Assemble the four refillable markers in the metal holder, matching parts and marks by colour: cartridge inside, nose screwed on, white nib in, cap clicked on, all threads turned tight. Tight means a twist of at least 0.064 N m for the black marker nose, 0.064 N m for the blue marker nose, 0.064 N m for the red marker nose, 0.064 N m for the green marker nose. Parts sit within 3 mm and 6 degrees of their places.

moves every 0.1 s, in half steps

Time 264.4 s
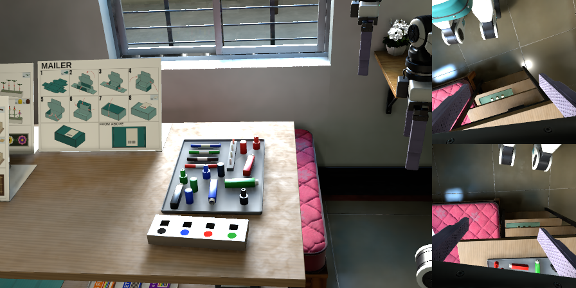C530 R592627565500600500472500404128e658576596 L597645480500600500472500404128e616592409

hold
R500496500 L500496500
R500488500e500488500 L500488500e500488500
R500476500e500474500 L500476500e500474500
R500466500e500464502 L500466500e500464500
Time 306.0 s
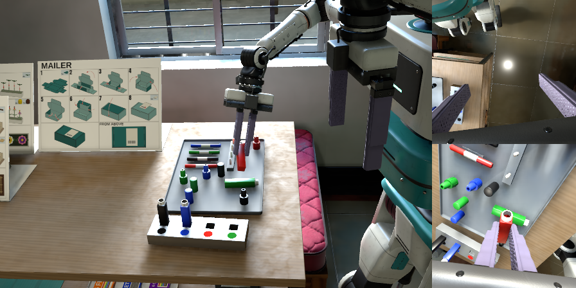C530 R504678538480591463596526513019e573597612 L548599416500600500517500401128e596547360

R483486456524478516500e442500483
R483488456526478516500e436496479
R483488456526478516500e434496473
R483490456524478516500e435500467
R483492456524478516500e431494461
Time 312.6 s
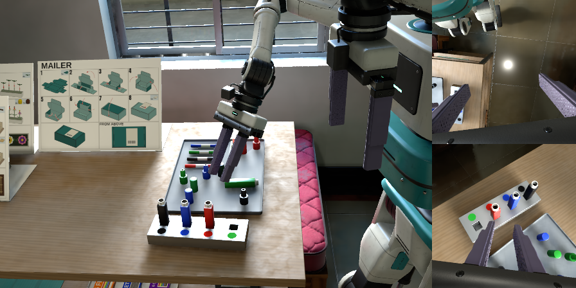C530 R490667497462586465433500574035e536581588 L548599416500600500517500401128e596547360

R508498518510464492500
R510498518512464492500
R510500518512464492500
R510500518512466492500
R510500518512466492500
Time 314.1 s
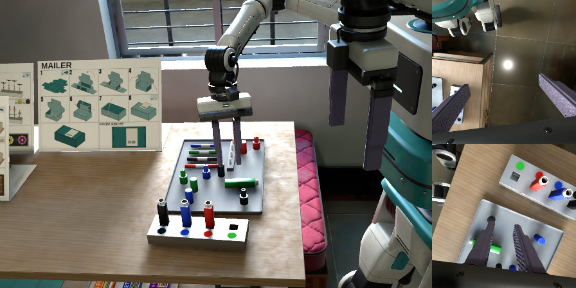C530 R497668513503599484402500483035e534579584 L548599416500600500517500401128e596547360

R508504520514464504500
R508506518514466504500
R510506518512466504500
R510506518512466506500
R508506518512466506500
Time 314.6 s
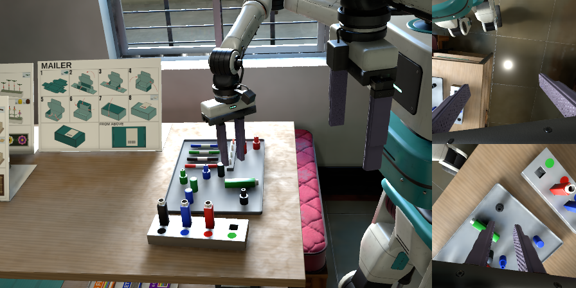C530 R500669518501600497413500451035e533578583 L548599416500600500517500401128e596547360

R508508518512466506500
R510510518510466508500
R510510520510466508500e506492504
R510510520510466508500
R510512518510466510500e508510514
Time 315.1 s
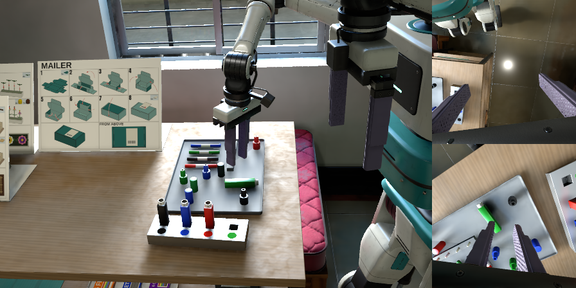C530 R502672523493600506434500425035e534577583 L548599416500600500517500401128e596547360

R510512518508466510500e510524520
R508514518506466510500
R508516518506464510500
R510516516506468510500e518526528
R506510510504480508500e512526518
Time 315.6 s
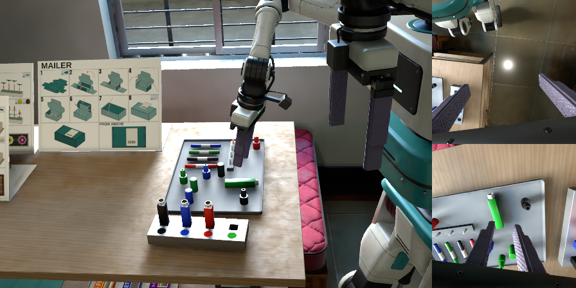C530 R505676528481598508462500407035e538583590 L548599416500600500517500401128e596547360

hold
hold
hold
R504510508502486504500
R508520516502470510500e526522528
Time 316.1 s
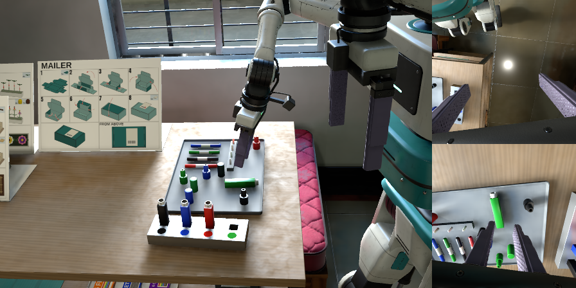C530 R505677529477597508469500405035e539584592 L548599416500600500517500401128e596547360

R510528520502466512500e533536535
R510536518502468512500e533538533
R506544514502474510500e526536524
R504546510502480508500e518534518
R502528506e510524510
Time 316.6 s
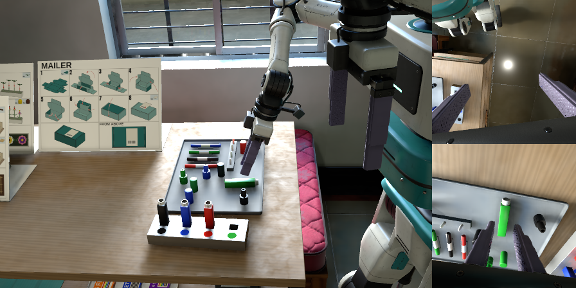C530 R507687533466594502496500400035e547594599 L548599416500600500517500401128e596547360

R502510502500498502500e506508504
R500500500
hold
R500502500
R500516500
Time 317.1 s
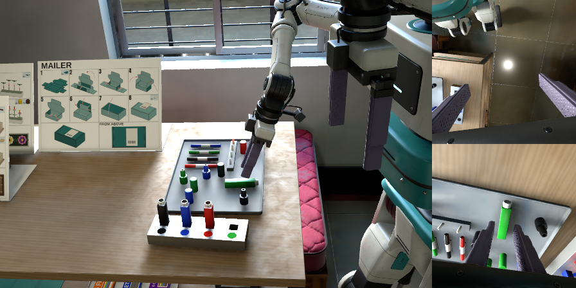C530 R507689534465594501497500400035e547595600 L548599416500600500517500401128e596547360

R502532500
R500536500
R500534500
R502526500
R500516500
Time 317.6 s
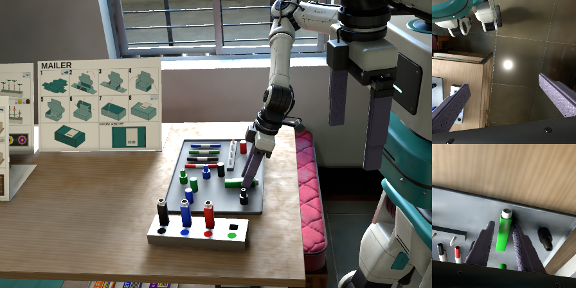C530 R507697534466594501497500400035e545599598 L548599416500600500517500401128e596547360

R500508500
hold
hold
R500498500500500500465
hold
hold
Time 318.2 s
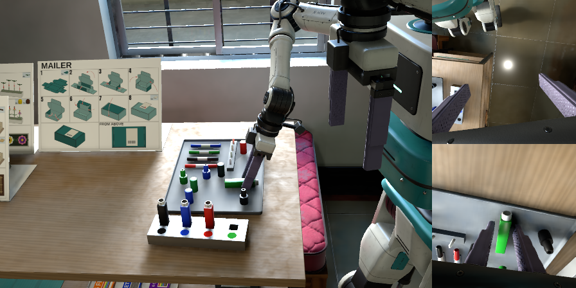C530 R507698534466594501497500400035e544599597 L548599416500600500517500401128e596547360

hold
hold
hold
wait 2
R498470496496502496500
R498442490492506494500
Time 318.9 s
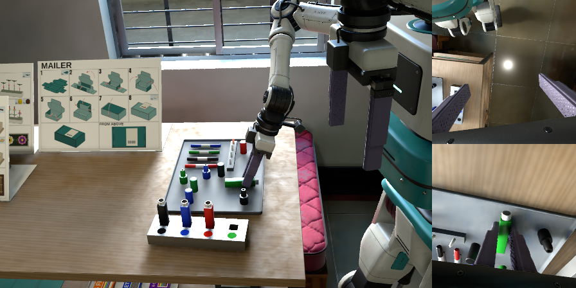C530 R507696533466594500496499400019e545598598 L548599416500600500517500401128e596547360

R498440480486514488500
R496454472480520484500
R492468470478522482500
R492476468476522482500
R494480468476522482500
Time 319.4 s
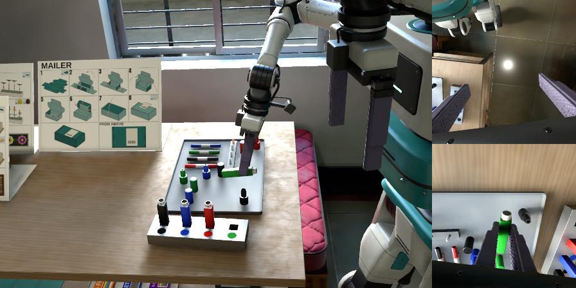C530 R506684526480597488477483404019e547594600 L548599416500600500517500401128e596547360

R494482468476522482500
R492484468476522482500
R494486470476522482500
R494486470476522482500
R494488470478522482500
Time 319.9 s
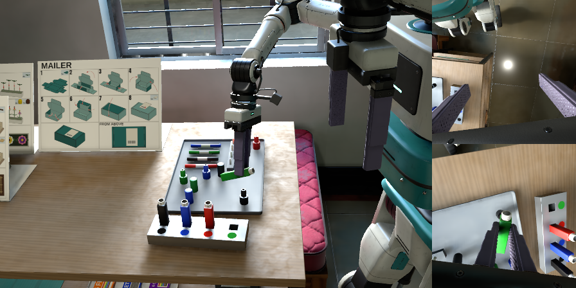C530 R504679518493595469454470417019e547594600 L548599416500600500517500401128e596547360

R494490468478522482500
R494490468476522482500
R492490468476522482500
R494492470476522482500
R494492470476522482500
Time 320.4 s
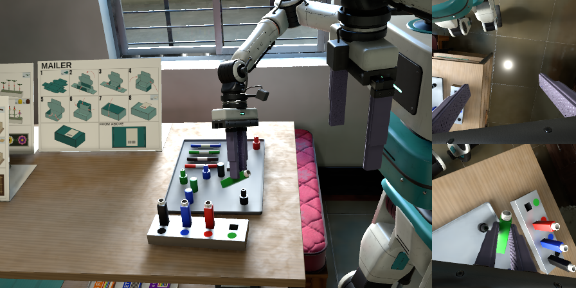C530 R503676509501587450432464436019e546596599 L548599416500600500517500401128e596547360

R494492470476522482500
R494494468476522482500
R494496468478522482500
R494496470478522482500
R492494470476524484500
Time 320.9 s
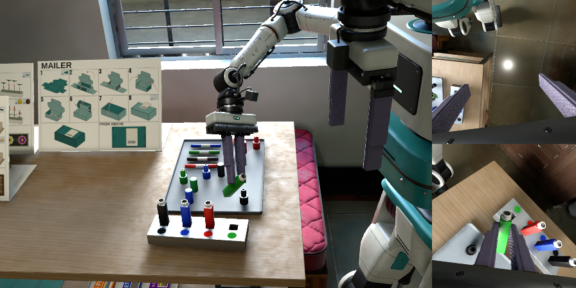C530 R501675500503573432414467460019e546601599 L548599416500600500517500401128e596547360

R494496468476524484500
R494496470476522482500
R494498470476522482500
R494498468476522482500
R494498468476522482500
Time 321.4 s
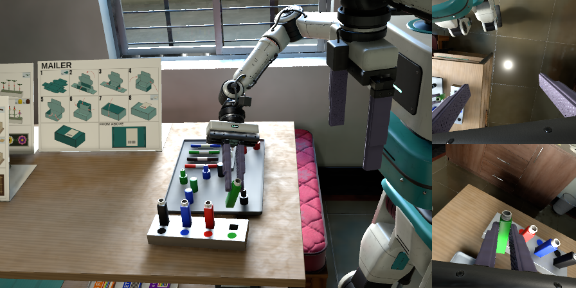C530 R500674491498556417403478487019e547607599 L548599416500600500517500401128e596547360

R494500468476522482500
R494502468478522482500
R494506470478522482500
R494512470478522484500
R494516474480520486500
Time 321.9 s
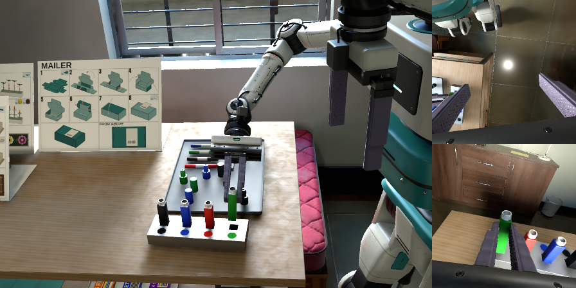C530 R498675483489539409401495510019e549617597 L548599416500600500517500401128e596547360

R496512486488512492500
R500504496
hold
R500500500500500500500
hold
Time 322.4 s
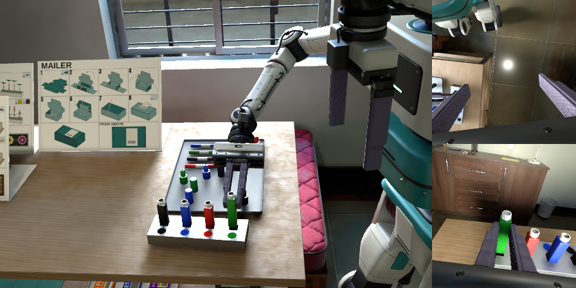C530 R498677481485534407401500516019e550621596 L548599416500600500517500401128e596547360

R502504500
R502506498498500498500
R500508498
R500510500
R502510500
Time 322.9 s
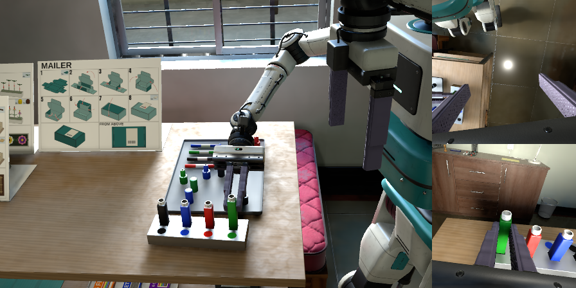C530 R498679481485534407401501516019e550623596 L548599416500600500517500401128e596547360

R500510500
R500514500
R500518500e496500496
R500510500
R500508500
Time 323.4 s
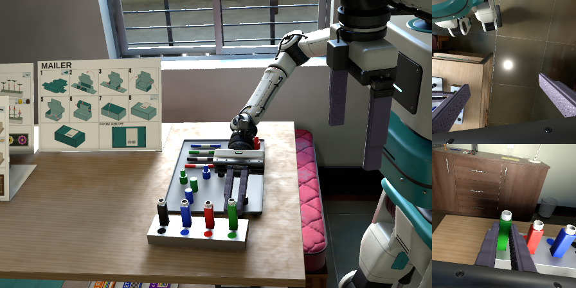C530 R498682481485534407401501516019e550623595 L548599416500600500517500401128e596547360

R500510500
R500510500
R500510500
R500508500
R500506500
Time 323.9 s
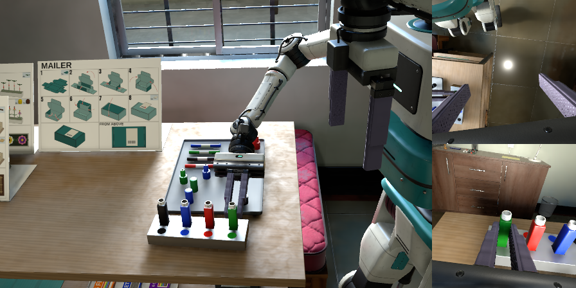C530 R498684481485534407401501516019e550625594 L548599416500600500517500401128e596547360

hold
hold
R500502500500500500513
hold
hold
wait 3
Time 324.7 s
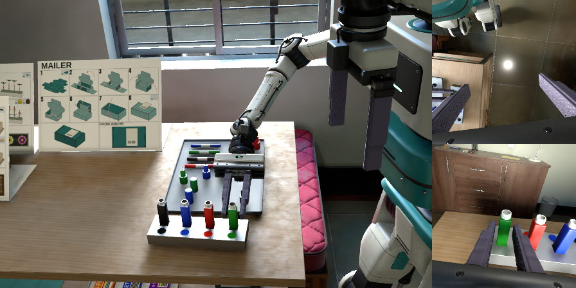C530 R498685481485534407401501516032e550626594 L548599416500600500517500401128e596547360

R500482500
R500450500
R496436512504506496500
R487444534510514488500
R479460552512520482500
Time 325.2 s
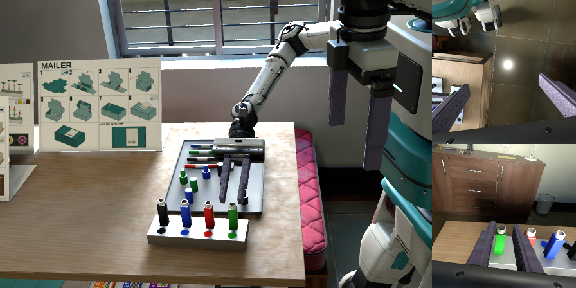C530 R497673484482538409402504521032e550615599 L548599416500600500517500401128e596547360

R477476560514524480500
R477488562516526480494
R477494562516524478500
R477496562516524478500
R475498562516526478500
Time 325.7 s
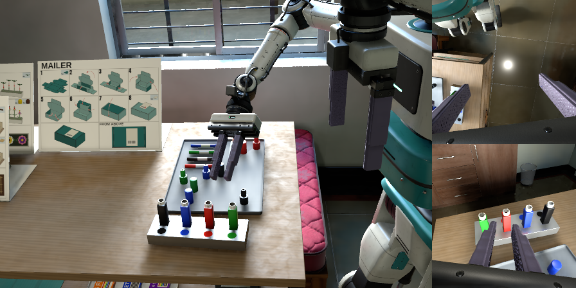C530 R490670501471555422412517545026e554597604 L548599416500600500517500401128e596547360

R475500564516526478500
R475502564516526478500e508458502
R475504562516526478500e508474502
R475504564518528478500e504484500
R473504564518528478500e504490502
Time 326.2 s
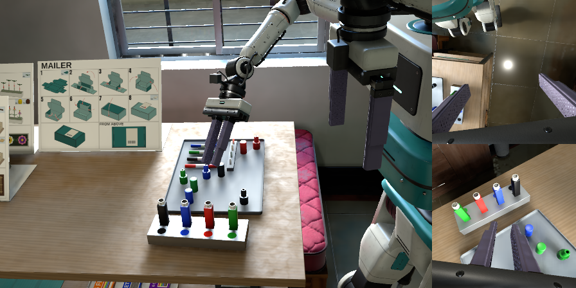C530 R484670518466572440431524568026e556588605 L548599416500600500517500401128e596547360

R473508564516526478500e500496500
R475510564516526478500e496502498
R477508562516526478500e488506494
R477510562516526478500e484506492
R477512562516526478500e478508488
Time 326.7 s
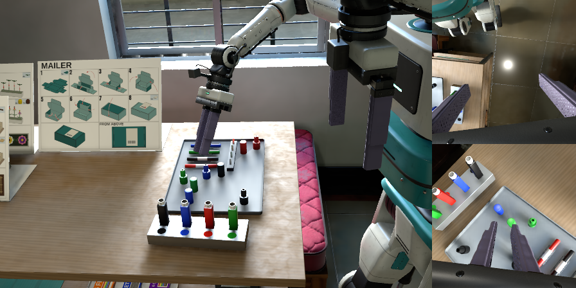C530 R477672536470587460455524586026e554588604 L548599416500600500517500401128e596547360

R477514562518526478500e478508488
R477514564518526478500
R475518564516526480500
R475520562516526480500
R477524562516526478500
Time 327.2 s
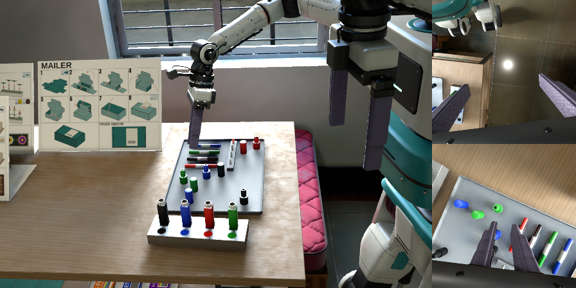C530 R470677553482596481483516597026e546589598 L548599416500600500517500401128e596547360

R477526562518526478500
R477532562518524480500
R477540558516522482500
R481546546512520486500
R488548530508514490500
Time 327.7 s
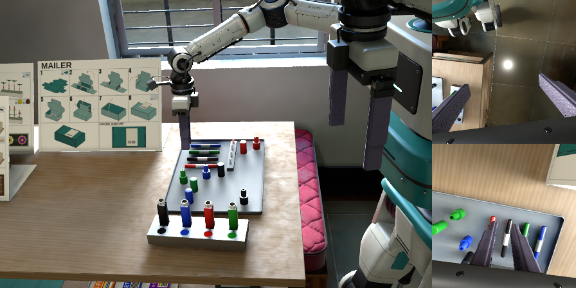C530 R464687569498600497507503600026e534592587 L548599416500600500517500401128e596547360

R494536518506506496500
R498516506
hold
R500498502500500500500
hold
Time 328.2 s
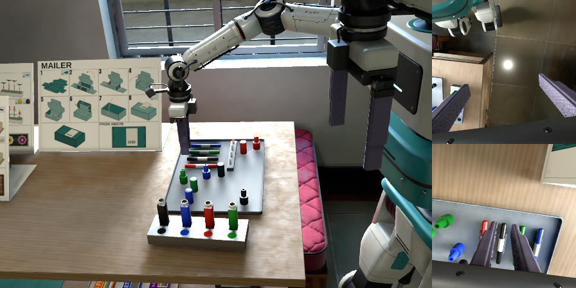C530 R463691571500600500510500600026e531595584 L548599416500600500517500401128e596547360

hold
R500516500
R500530500
R500534500500502500500
R500530500
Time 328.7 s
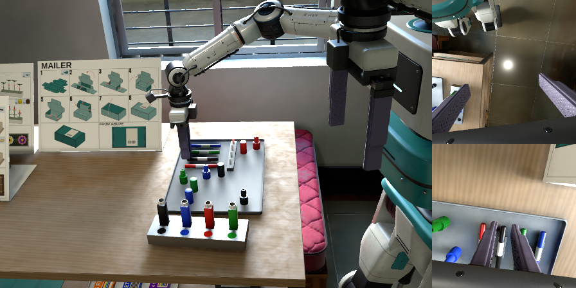C530 R463696571500600500510500599026e531598583 L548599416500600500517500401128e596547360

R500524500
R500516500
hold
hold
R500500500502500500474
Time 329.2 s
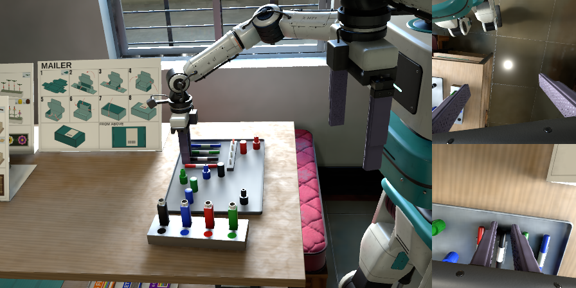C530 R463700571500600500510500599026e530600582 L548599416500600500517500401128e596547360

hold
hold
hold
hold
hold
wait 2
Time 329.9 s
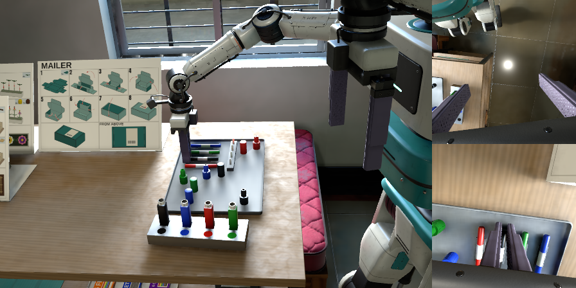C530 R463700571500600501510499599010e530600582 L548599416500600500517500401128e596547360

R500468498498498502500
R498434494
R498414480494494508500e526450530
R497412464488486516500e537448541
R495422454484482522500e547464547
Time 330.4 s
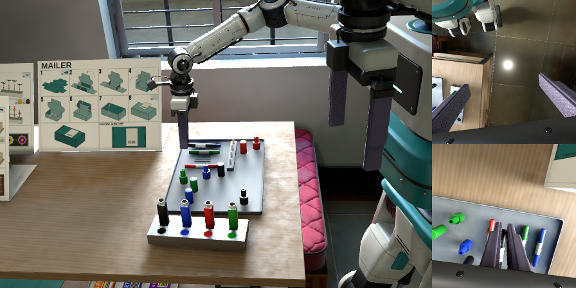C530 R463683567493600496504505600010e536590589 L548600416500600500517500401128e596547360

R495434448482480524500
R495446444482480526500
R493452444482480526500
R493458444482480526500
R495462444482480526500
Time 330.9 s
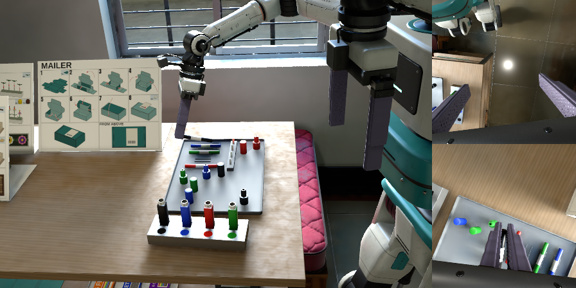C530 R461668552472593476482520596010e547588599 L548599416500600500517500401128e596547360

R495466444482478526500
R493470444482478526500
R493472446482480526500
R495474446482480526500
R495476444480480528500
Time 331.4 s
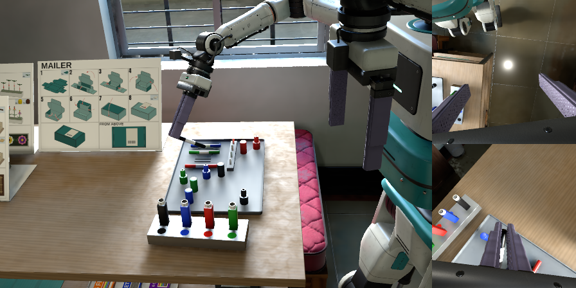C530 R460659536457578454458528586010e553591603 L548599416500600500517500401128e596547360

R495478444480480528500
R495478444482480526500
R495478444482478526500
R493480444482478528500
R493482446482480528500
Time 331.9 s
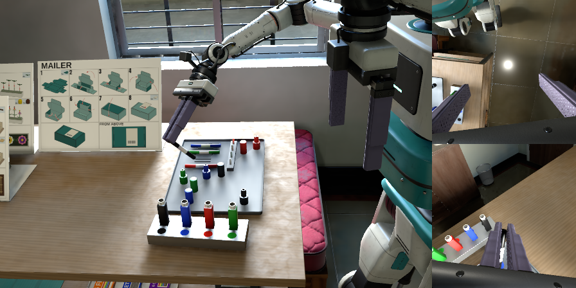C530 R458654521451556433435528570010e553597604 L548599416500600500517500401128e596547360

R495484444484480526500
R495484444484480528500
R493486444482478528500
R493488446482478528500
R495488444482480528500
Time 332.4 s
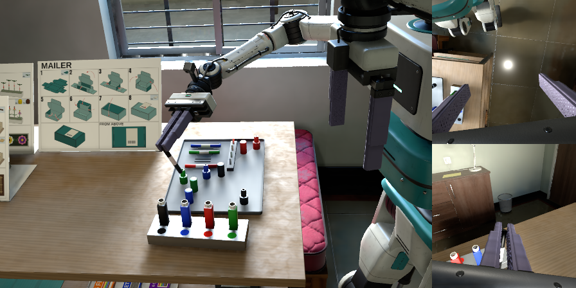C530 R456650505456531416416520551010e549611599 L548599416500600500517500401128e596547360

R495488444482480528500
R495492446482480528500e475556458
R495496446482480528500
R493504448484482526500
R495510454486484522500
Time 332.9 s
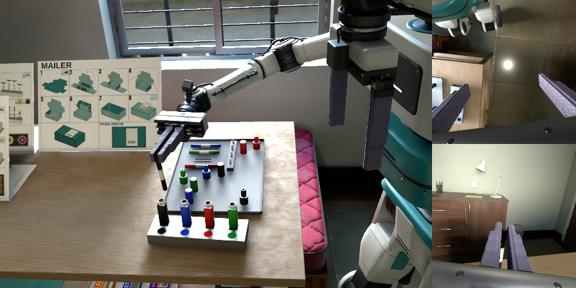C530 R455648490468505405405504532010e542627586 L548599416500600500517500401128e596547360

R498508472492490512500
R500504490498498504500
hold
hold
hold
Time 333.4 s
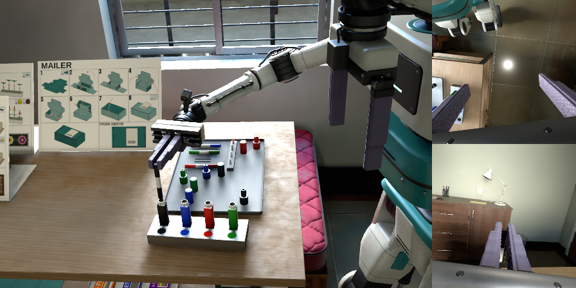C530 R455649487472500404404500528010e540631581 L548599416500600500517500401128e596547360

R500504500
R500508502
R500510502
R500510500
R500510498
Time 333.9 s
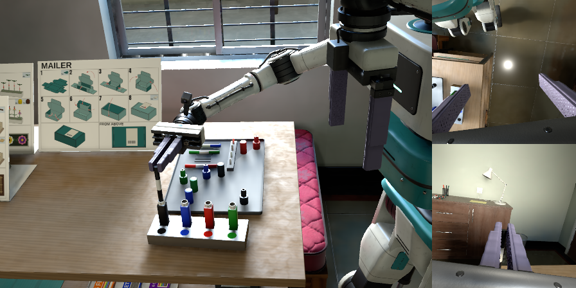C530 R454651487472500404404500528010e540632581 L548599416500600500517500401128e596547360

R500510500
R500508500
hold
hold
hold
R500518500
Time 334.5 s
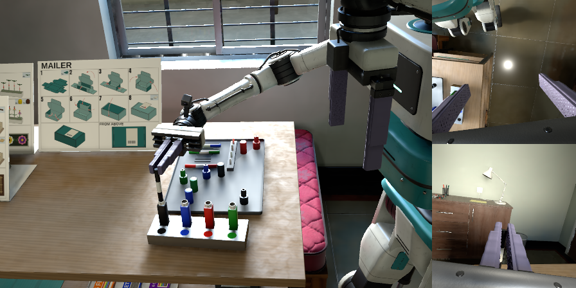C530 R454653487472500404404500528010e540632580 L548599416500600500517500401128e596547360

R500538500
R500552500
R502556500
R502556500
R500550500
